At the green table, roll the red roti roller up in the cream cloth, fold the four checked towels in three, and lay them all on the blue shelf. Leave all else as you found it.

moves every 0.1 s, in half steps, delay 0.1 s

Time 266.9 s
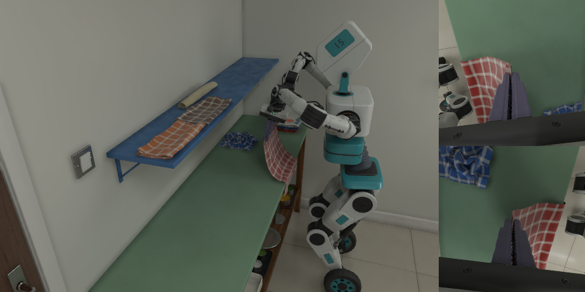C526 R572691713474596510590528465003e619619775 L549691655475596510410473535003e587628576

R440540523504500510500 L440540523504500510500
R441540521502500510500 L440542523502500510500
R441542521502500510500 L440542523502500510500
R443542522502500510500 L443540522505500509500
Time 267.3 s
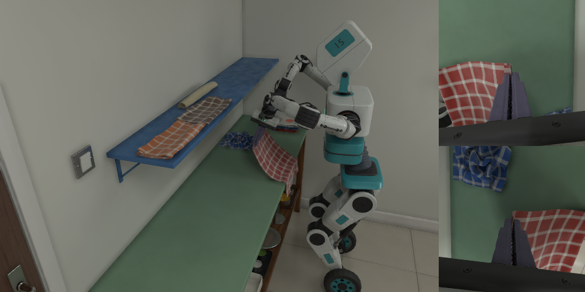C526 R559700718467594513587535466003e615624775 L536700660468594512413465534003e582631581

R444542520503500508500e484522496 L444542520505500509500e479514524
R443542522503500508500e483522493 L442542519503498508500
R442542523503500508500e483526495 L443542522503500508500
R445542522501500507500e483530495 L443542522
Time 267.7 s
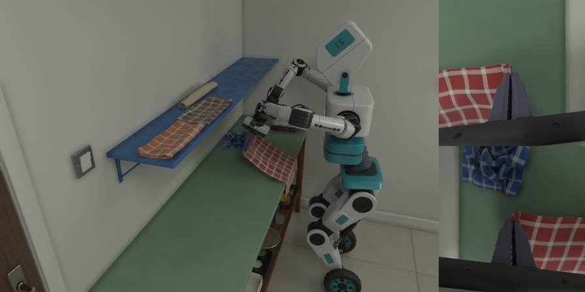C526 R546709723462591515585541467003e611630774 L524709665463592514414460533003e577634587

R444542520e483530493 L443542522502500505500
R443542522 L443542522
R445542522 L443542522
R446542520 L443540522
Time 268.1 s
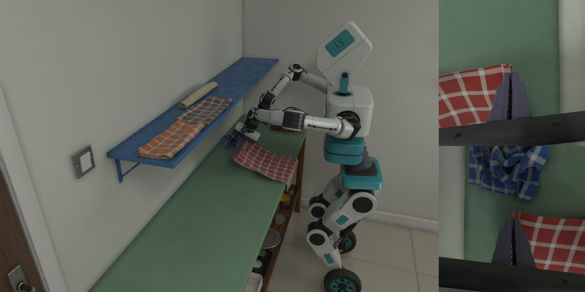C526 R534718728460590515584543467003e607637773 L511719669460590515416457532003e571639594

R444542520 L443540522
R443540522 L443540522
R441538521 L443540522e482530549
R443536522 L444538520
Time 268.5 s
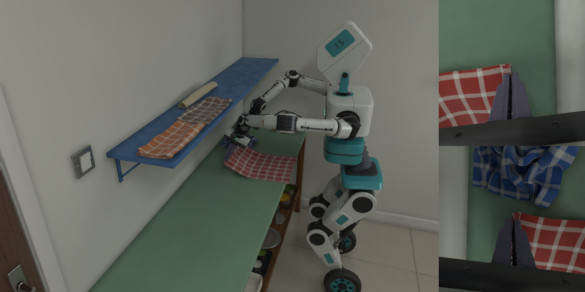C526 R522728733460590515584543467003e603646770 L499728674460590515416457532003e566647604

R448534519 L448532519
R454528517 L454528517
R462520512e490518476 L463520515
R473514508e492512479 L474514511
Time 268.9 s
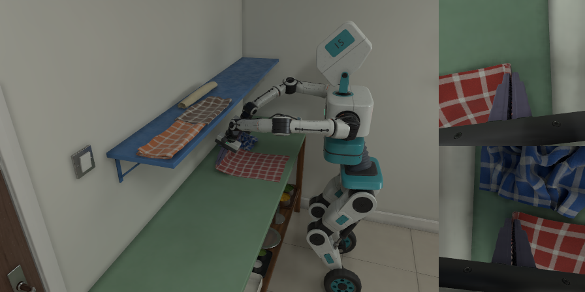C526 R510735737460590515584543467003e599655764 L488735679460590515416457532003e563654615

R487506505 L485506505
hold
hold
hold
